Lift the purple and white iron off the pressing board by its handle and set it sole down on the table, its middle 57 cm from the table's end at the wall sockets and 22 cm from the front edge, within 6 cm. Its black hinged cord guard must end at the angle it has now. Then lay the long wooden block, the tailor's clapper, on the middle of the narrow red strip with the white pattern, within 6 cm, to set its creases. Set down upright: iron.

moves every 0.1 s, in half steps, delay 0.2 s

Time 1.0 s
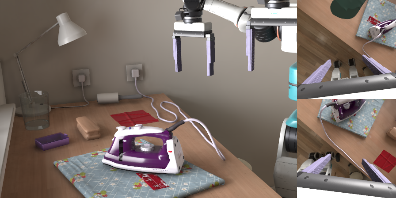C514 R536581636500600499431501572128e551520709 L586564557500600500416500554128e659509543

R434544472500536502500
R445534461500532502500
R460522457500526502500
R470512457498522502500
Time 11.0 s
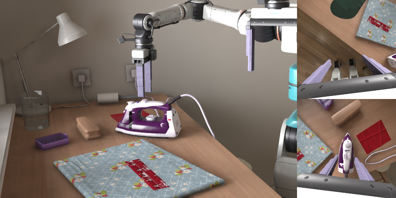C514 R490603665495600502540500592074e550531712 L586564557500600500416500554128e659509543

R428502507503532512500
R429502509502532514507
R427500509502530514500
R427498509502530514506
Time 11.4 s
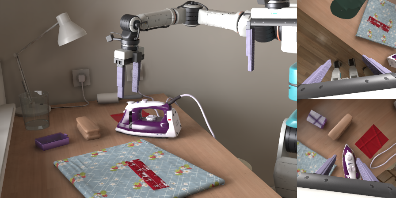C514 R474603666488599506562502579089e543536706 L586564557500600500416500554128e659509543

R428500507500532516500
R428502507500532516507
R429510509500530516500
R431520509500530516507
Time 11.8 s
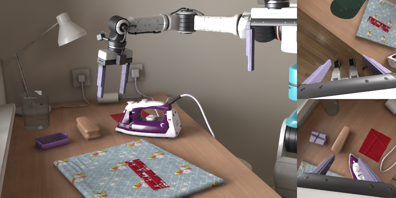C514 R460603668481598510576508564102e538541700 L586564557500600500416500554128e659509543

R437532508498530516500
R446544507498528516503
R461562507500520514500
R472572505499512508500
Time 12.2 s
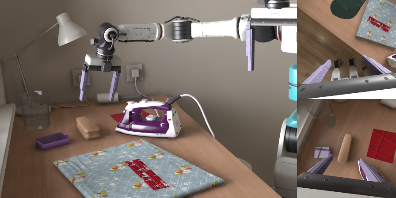C514 R446609669474596514588518544112e533548690 L586564557500600500416500554128e659509543

R484560504501506504500e496510484
R494540503e499504494
R498518502
hold
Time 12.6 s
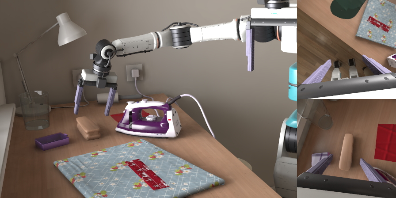C514 R441623670471594516591522536112e531553684 L586564557500600500416500554128e659509543

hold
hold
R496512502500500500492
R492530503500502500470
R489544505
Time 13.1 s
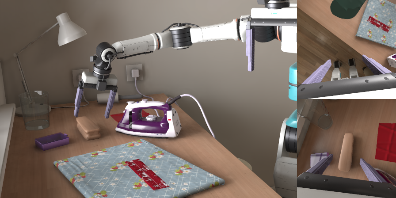C514 R441624671470594516590522536112e531553684 L586564557500600500416500554128e659509543

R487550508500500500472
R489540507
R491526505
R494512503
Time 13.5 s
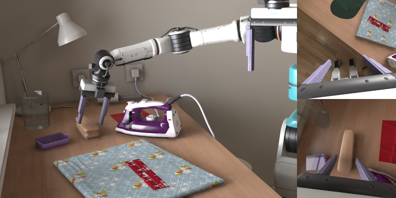C514 R438633672471594516591522536076e530558678 L586564557500600500416500554128e659509543

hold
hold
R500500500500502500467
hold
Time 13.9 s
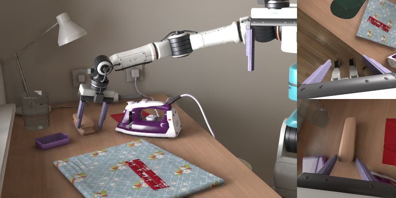C514 R437637673471594516591522536076e530560674 L586564557500600500416500554128e659509543

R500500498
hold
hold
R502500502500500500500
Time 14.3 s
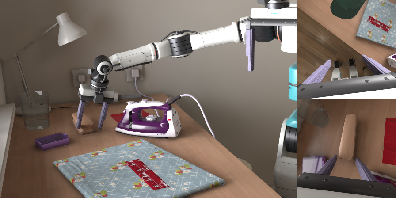C514 R437637672471594516591522535076e530560674 L586564557500600500416500554128e659509543

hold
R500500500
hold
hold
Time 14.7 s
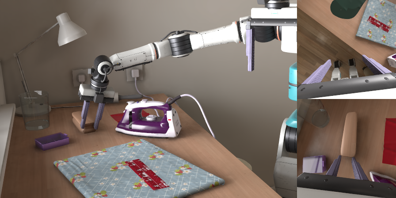C514 R437636673470594516591523535043e530560675 L586564557500600500416500554128e659509543

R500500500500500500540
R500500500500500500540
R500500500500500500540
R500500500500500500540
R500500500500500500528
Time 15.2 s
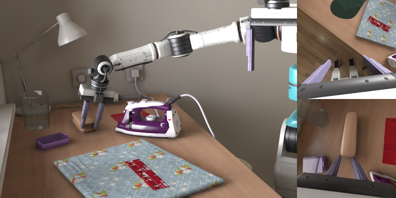C514 R437636673470594516591523535059e530560675 L586564557500600500416500554128e659509543

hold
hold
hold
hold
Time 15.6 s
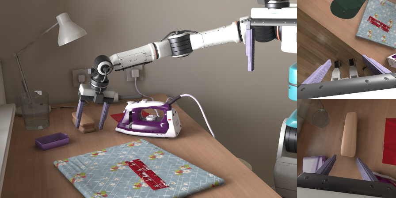C514 R437636673470594516591523535087e530560675 L586564557500600500416500554128e659509543

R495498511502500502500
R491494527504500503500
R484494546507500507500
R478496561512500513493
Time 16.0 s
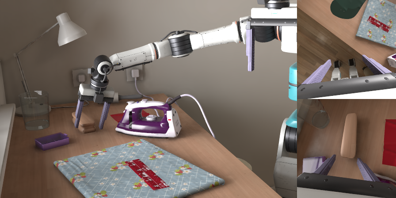C514 R436636674470594517591523535087e530560675 L586564557500600500416500554128e659509543

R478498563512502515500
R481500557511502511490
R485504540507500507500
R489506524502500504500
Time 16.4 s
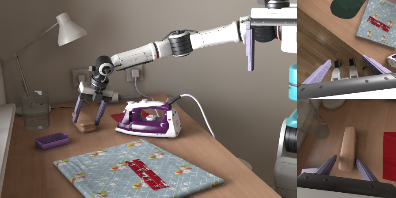C514 R431635689461589526589528537077e531560678 L586564557500600500416500554128e659509543

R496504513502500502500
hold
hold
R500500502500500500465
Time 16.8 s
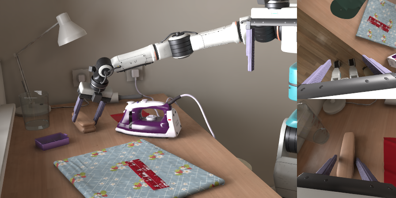C514 R430636692459587527588529538077e530561676 L586564557500600500416500554128e659509543

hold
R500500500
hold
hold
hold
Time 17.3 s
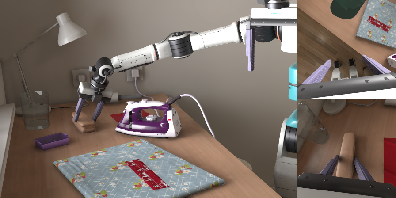C514 R430635692459587527588529538059e530560677 L586564557500600500416500554128e659509543

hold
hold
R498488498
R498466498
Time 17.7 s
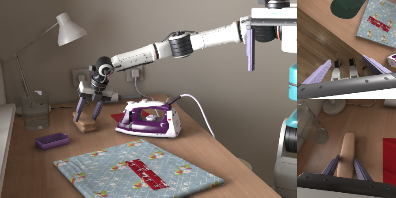C514 R430636692460588527588529538058e530560676 L586564557500600500416500554128e659509543

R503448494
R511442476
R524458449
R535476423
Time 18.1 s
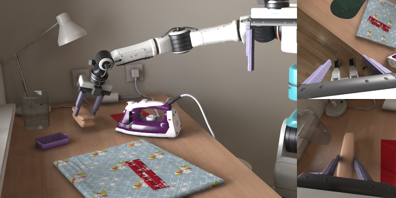C514 R431628690460587527588529537058e531557681 L586564557500600500416500554128e659509544

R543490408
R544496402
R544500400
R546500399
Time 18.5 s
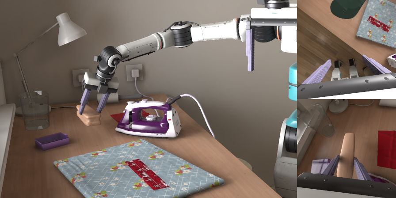C514 R439623673459587527588529538059e533552688 L586564557500600500416500554128e659509544

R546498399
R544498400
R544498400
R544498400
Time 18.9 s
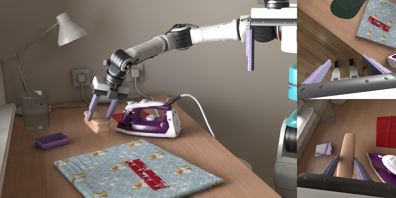C514 R451624648460587527588529537059e531555682 L586564557500600500416500554128e659509544

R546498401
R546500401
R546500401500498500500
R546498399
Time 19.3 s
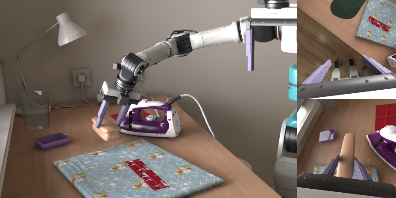C514 R461624626460587527588529537059e529560671 L586564557500600500416500554128e659509544

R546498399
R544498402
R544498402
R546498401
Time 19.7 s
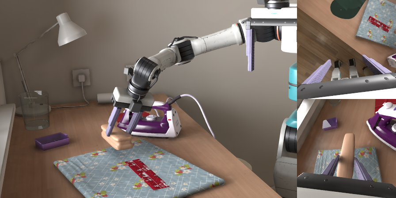C514 R472624604460587527588529538058e529564655 L586564557500600500416500554128e659509544

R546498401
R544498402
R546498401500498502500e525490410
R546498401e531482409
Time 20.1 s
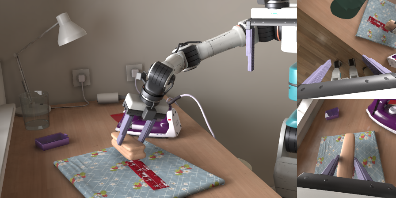C514 R482624582460588527588529538058e533566635 L586564557500600500416500554128e659509544

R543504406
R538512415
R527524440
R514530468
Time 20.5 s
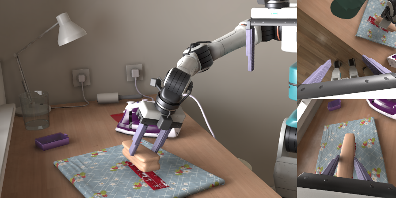C514 R491625564459587527588529538058e540563620 L586564557500600500416500554128e659509543

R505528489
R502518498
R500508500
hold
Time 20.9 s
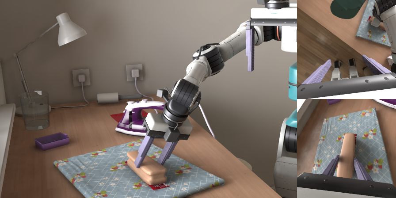C514 R494631558459587527587530539059e547564610 L586564557500600500416500554128e659509543

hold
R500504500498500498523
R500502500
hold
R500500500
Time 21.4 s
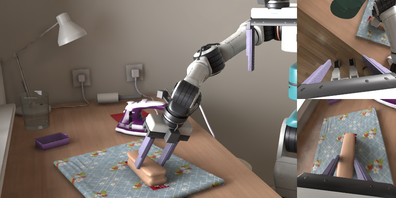C514 R494631558459587527587529539058e547564610 L586564557500600500416500554128e659509543

R500498500
R500494500
R507482495
R515466490
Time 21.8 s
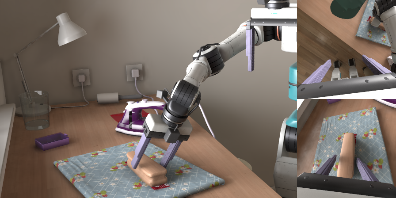C514 R494631558459587526587529539082e547564610 L586564557500600500416500554128e659509543

R527444491
R537426493
R544424511e473468524
R546432526e465462539
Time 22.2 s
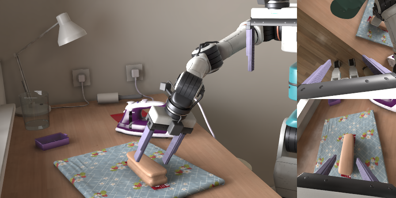C514 R499621556459588526587529539082e545560611 L586564557500600500416500554128e659509543

R534450532502502500500e472464532
R523468523e483470522
R512486513
hold
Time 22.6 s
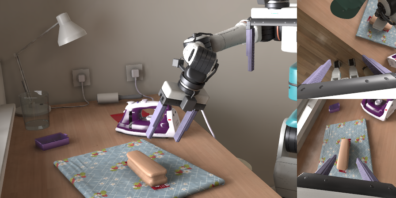C514 R506608560458587526587530539082e539554618 L586564557500600500416500554128e659509543

hold
hold
hold
hold
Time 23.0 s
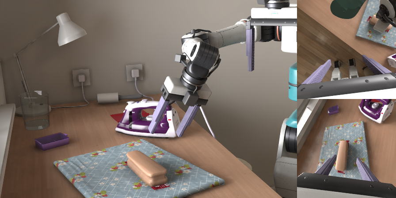C514 R508607562459587527588529538082e538552619 L586564557500600500416500554128e659509544

hold
hold
hold
hold
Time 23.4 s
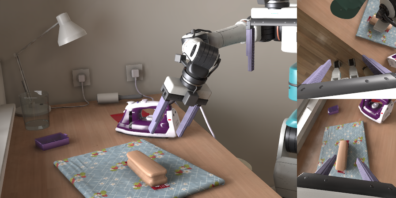C514 R508607562459587527588529538082e538552619 L586564557500600500416500554128e659509544

hold
hold
hold
hold
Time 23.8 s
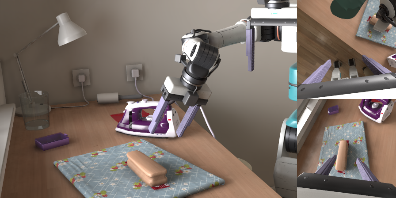C514 R508607562459587527588529538082e538553619 L586564557500600500416500554128e659509544

done
